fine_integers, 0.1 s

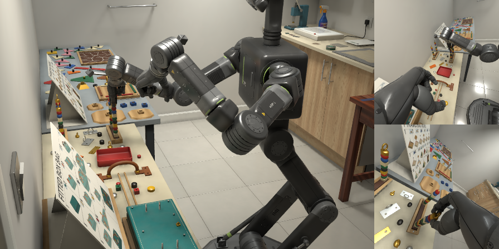R 592 -259 185, 1 -3 -100, 4 -100 3, 13, tips 14 31 124, 23 58 126, 6 59 125, -10 43 56, -22 42 51. L 431 203 375, -27 -28 -92, -76 65 2, 29, tips 15 -16 124, 15 -78 125, 6 -44 74, -10 -41 66, -22 -39 59. Base. Camera 524 1438 826, -14 -90 -41, -99 15 1
59182,-25891,18470,31125,561,190,1265,1440,3101,12420,2334,5806,12558,567,5926,12465,-1012,4275,5566,-2196,4179,5066,43074,20292,37479,11533,-25057,2038,2927,1496,-1632,12440,1494,-7760,12525,616,-4358,7411,-997,-4067,6559,-2169,-3860,5929,0,0,0

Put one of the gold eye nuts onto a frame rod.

59171,-25911,18371,31107,553,173,3,1640,4003,12220,2235,5306,12358,567,5625,12364,-1030,4296,5542,-2140,4147,5086,43072,20354,37444,11535,-25054,2021,2953,1511,-1592,12437,1497,-7746,12527,612,-4346,7369,-1001,-4061,6516,-2146,-3863,5934,-6,-2,-2
